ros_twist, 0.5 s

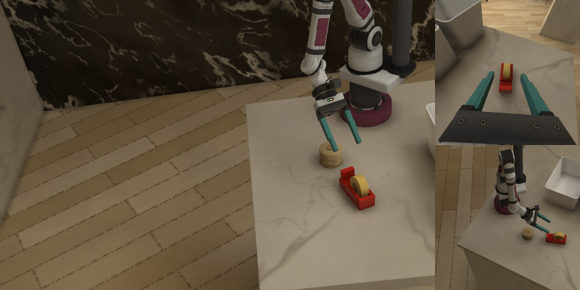R 325 155 151, 35 69 -63, 89 -45 0, 60. Camera 1403 938 1212, -50 -62 -61, -69 70 -15

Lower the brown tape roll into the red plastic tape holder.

finished: true
